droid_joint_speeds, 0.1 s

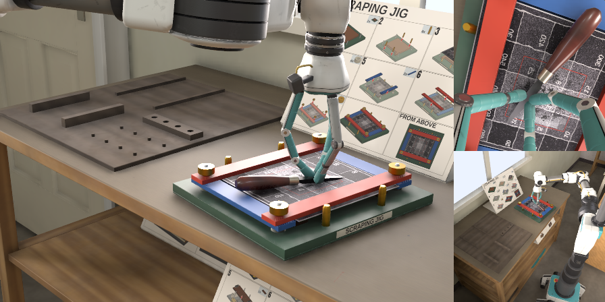R joints 73 82 -79 104 87 -84 -34, 468 -538 51, -2 2 -100, 57 82 1, 4, tips 0 -11 199, 2 5 198, -7 5 198. Torso joints 374. Base. Camera -529 -984 508, 80 49 -36, 52 -85 0

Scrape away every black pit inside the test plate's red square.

[0.46, -0.35, -0.44, 0.24, -0.05, -0.10, -1.48, 1.00, 0.000, 0.000, 0.000, 0.000, 0.000, 0.000, 0.000, 0.000, 0.000, -0.005, 0.000, 0.000, 0.00]
